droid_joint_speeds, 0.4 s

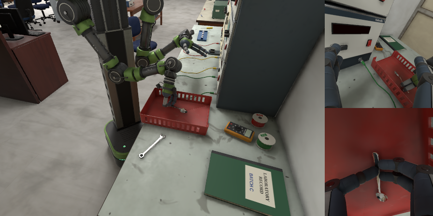R joints -45 24 88 -40 -114 -86, 494 109 13, 7 11 -99, -46 89 6, 0, tips 0 -9 128, 12 8 129, -12 7 130. L joints 68 -19 143 102 -103 55, 385 348 243, 98 -3 -18, 2 -96 28, 126, tips 0 75 145, 12 -74 147, -12 -74 147. Torso joints 579. Camera 1170 -328 664, -67 38 -64, 49 87 0

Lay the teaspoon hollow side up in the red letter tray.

[0.00, 0.01, 0.00, 0.00, -0.01, 0.00, 1.00, 0.000, 0.003, -0.002, 0.000, -0.004, 0.001, 0.000, -0.003, -0.001, 0.00, 0.00, 0.00, 0.00, 0.00, 0.00, 0.00, 0.000, 0.000, 0.000, 0.000, 0.000, 0.000, 0.000, 0.000, 0.000, 0.000]
